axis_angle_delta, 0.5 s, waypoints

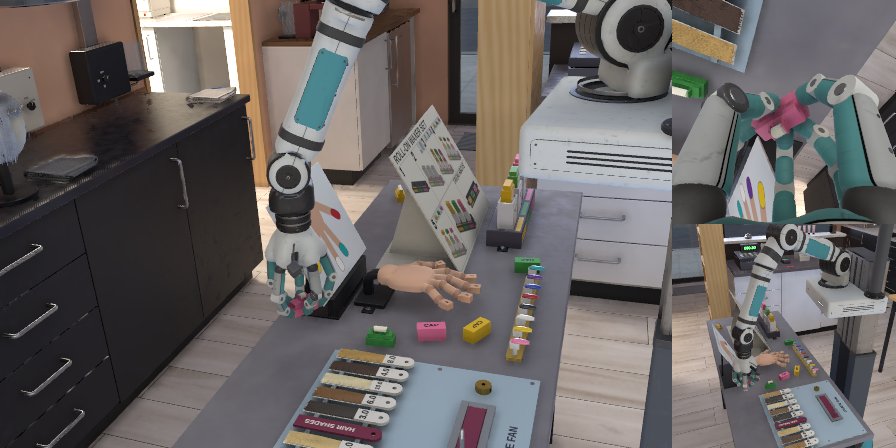R 531 246 99, 1 0 -100, 90 -43 1, 19, tips 0 -20 146, 28 -9 145, 8 14 145, -9 14 145, -33 -10 146. Base. Camera -51 1180 725, 43 -81 -40, -89 -45 -6

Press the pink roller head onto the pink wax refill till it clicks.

position: -6.5 -11.9 5.8; rotation: 0.09 -0.78 -0.62 0.5; gripper: 0.4; thumb: 0.0 2.2 -1.4; index: -3.0 0.8 -1.7; middle: -1.2 -2.6 -1.9; ring: 1.2 -2.3 -1.7; little: 3.2 0.9 -1.7
base: 0.0 0.0 0.0
